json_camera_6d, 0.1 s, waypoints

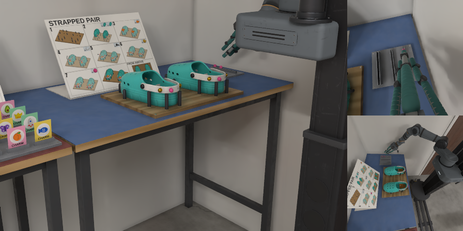R 232 -277 1925, -49 45 74, 40 -64 65, 29. Base. Camera 449, 0 -95 -32
{"arm": {"position": [0.232, -0.277, 1.925], "rotation": [-0.772, -0.622, -0.131, 0.404, -0.639, 0.654], "gripper": 0.029}, "base": [0.000, 0.000, 0.000]}

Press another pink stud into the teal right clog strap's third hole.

{"arm": {"position": [0.227, -0.250, 1.937], "rotation": [-0.762, -0.633, -0.133, 0.417, -0.638, 0.648], "gripper": 0.029}, "base": [0.000, 0.001, 0.000]}
